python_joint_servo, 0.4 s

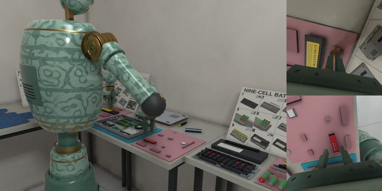R joints 12 52 -38 125 80 -113 -2, 298 -269 59, 1 -1 -100, -100 1 -1, 38. L joints 63 38 -81 58 98 -80 -46, 533 340 25, 1 -1 -100, 100 0 1, 7. Torso joints 398. Base. Camera -538 -1045 506, 70 68 -22, 70 -71 1
right.servo_j([0.203, 0.905, -0.669, 2.188, 1.401, -1.972, -0.040])
right.gripper.move(0.038)
left.servo_j([1.106, 0.667, -1.418, 1.020, 1.705, -1.400, -0.805])
left.gripper.move(0.007)
torso.move(0.398)
base.move(0.000, 0.000, 0.000)

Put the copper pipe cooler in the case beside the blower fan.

right.servo_j([0.178, 0.907, -0.664, 2.162, 1.363, -1.928, -0.083])
left.servo_j([1.104, 0.664, -1.418, 1.016, 1.704, -1.398, -0.808])
left.gripper.move(0.000)
